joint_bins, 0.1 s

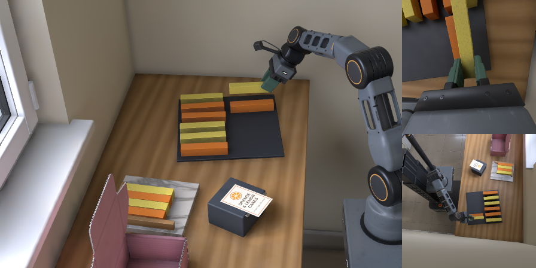R joints 60 25 85 37 60 -82, 411 -420 86, 56 5 -82, 9 -100 0, 24. Torso joints 333. Camera 388 1377 1292, 11 -78 -61, -99 -9 -6

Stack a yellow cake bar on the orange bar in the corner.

119 119 139 126 121 137 61 128
